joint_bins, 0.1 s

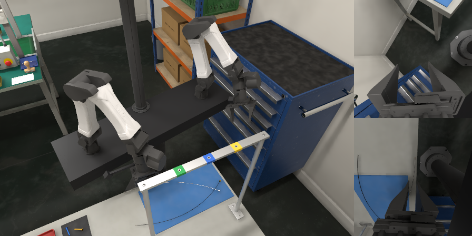R joints 27 10 136 31 88 -48, 283 -217 41, 3 5 -100, -97 26 -1, 18. L joints -25 -18 155 19 71 101, 325 317 112, 49 -13 -86, -76 -56 -35, 75. Camera 817 -398 951, -57 41 -71, 58 81 0

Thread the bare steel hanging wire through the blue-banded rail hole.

128 128 128 128 128 129 63 128 128 128 128 128 128 255
